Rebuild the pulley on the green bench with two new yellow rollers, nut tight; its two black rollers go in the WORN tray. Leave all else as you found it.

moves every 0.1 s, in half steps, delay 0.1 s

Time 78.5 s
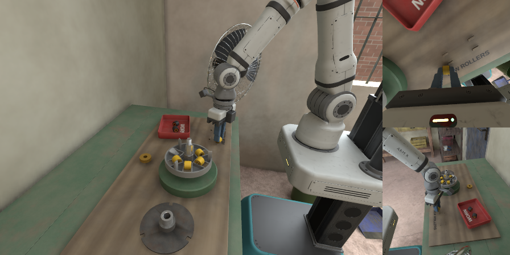C530 R532597394500600500562500579016e594468401

R484458482500496500500
R468448464500496500500
R454444449500496500500
R447446440500496500500
R445450436500496500500
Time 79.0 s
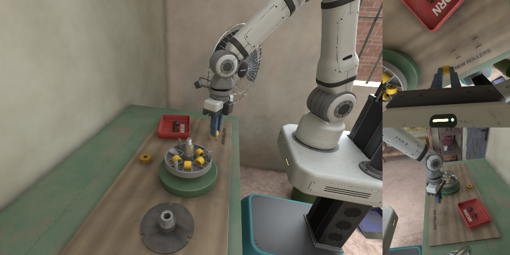C530 R525585386500600500560500580016e595468399

R440456433498496501500
R438458431498496501500
R438462431500496500500
R438468431500496500500
R438476431
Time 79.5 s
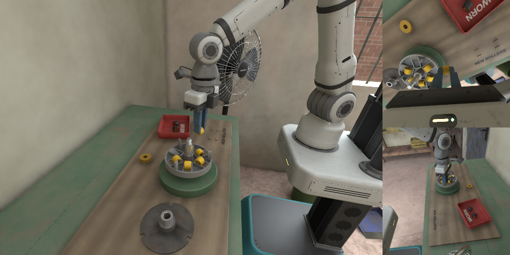C530 R509574369500600500557500582016e587472392

R442484436498496501500
R454500449
R468516464500496500500
R484522482
R494522495
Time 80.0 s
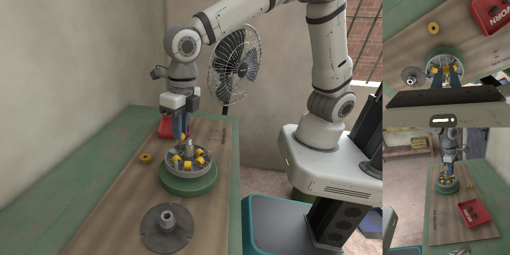C530 R498574356500600500554500584016e577479386

R501514502
R501508502
hold
hold
hold
